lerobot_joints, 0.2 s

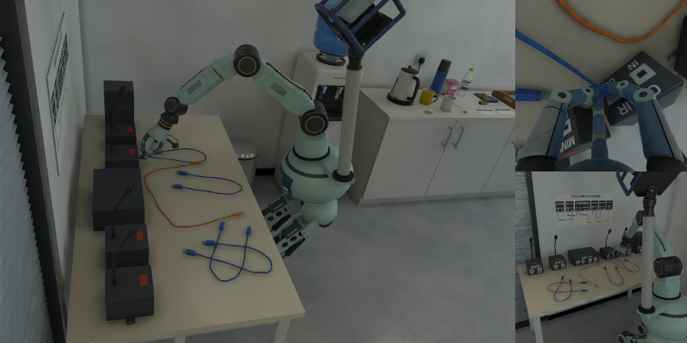R joints 16 39 88 41 19 -68, 631 -141 798, 48 4 -88, 83 30 47, 9, tips 0 -11 145, 16 10 147, -7 -1 143. Torso joints 190. Base. Camera 824 1492 1821, -34 -77 -54, -94 31 14
{"j1.pos": 15.6, "j2.pos": 39.3, "j3.pos": 88.3, "j4.pos": 40.6, "j5.pos": 19.0, "j6.pos": -68.5, "grip.pos": 6, "thumb_x.pos": 0.0, "thumb_y.pos": -10.8, "thumb_z.pos": 144.7, "index_x.pos": 16.1, "index_y.pos": 9.8, "index_z.pos": 146.6, "middle_x.pos": -7.5, "middle_y.pos": -0.9, "middle_z.pos": 143.3, "t1.pos": 189.8, "forward.pos": 0.0, "left.pos": 0.0, "turn_left.pos": 0.0}

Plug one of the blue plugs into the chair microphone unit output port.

{"j1.pos": 15.6, "j2.pos": 39.8, "j3.pos": 88.2, "j4.pos": 48.0, "j5.pos": 17.3, "j6.pos": -75.6, "grip.pos": 15, "thumb_x.pos": 0.0, "thumb_y.pos": 13.2, "thumb_z.pos": 128.8, "index_x.pos": -17.8, "index_y.pos": -10.1, "index_z.pos": 119.6, "middle_x.pos": 20.2, "middle_y.pos": -11.4, "middle_z.pos": 119.5, "t1.pos": 189.9, "forward.pos": 0.1, "left.pos": 0.0, "turn_left.pos": 0.0}
